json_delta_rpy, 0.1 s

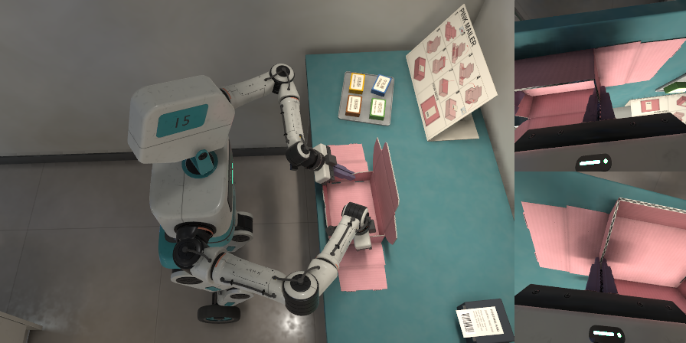R 564 -124 897, 26 1 -97, -5 100 0, 3. L 539 110 929, 74 2 -68, -3 100 0, 3. Base. Camera 275 -613 2329, -4 47 -88, 100 -1 -5

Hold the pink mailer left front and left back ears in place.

{"right": {"grip": 0.04}, "left": {"position": {"x": 2.4, "y": 0.1, "z": -4.4}, "grip": 0.04}}
